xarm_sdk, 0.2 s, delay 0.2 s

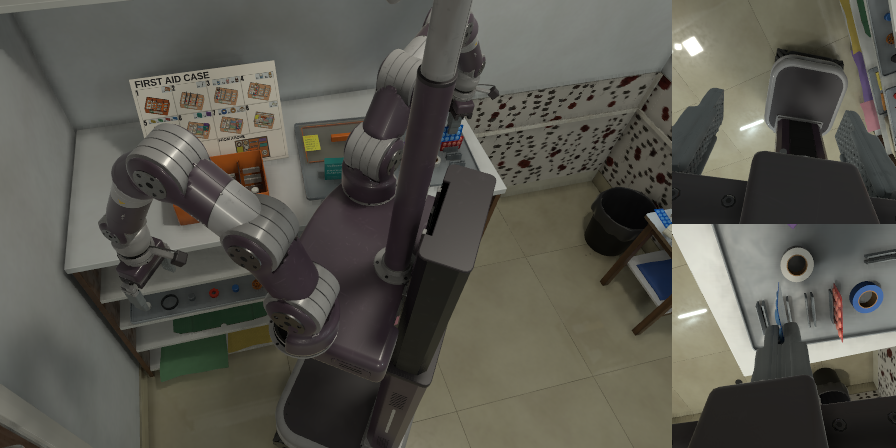R -61 -617 169, 0 0 -100, 52 -85 0, 3. L 418 179 213, 0 0 -100, 0 -100 0, 94. Base. Camera -130 559 1168, 20 -57 -80, -93 -36 2
right.set_servo_cartesian([-61.5, -616.8, 169.4, -180.0, 0.1, 31.4])
right.set_gripper_position(27)
left.set_servo_cartesian([417.9, 178.6, 212.6, -179.8, 0.0, 0.0])
left.set_gripper_position(850)
base.move(0.0, 0.0, 0.0)

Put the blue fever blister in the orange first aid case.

right.set_servo_cartesian([49.6, -559.0, 170.0, -179.8, -0.3, 32.1])
right.set_gripper_position(0)
left.set_servo_cartesian([418.7, 178.8, 212.2, -179.9, 0.1, 0.0])
base.move(0.1, 0.0, 0.0)
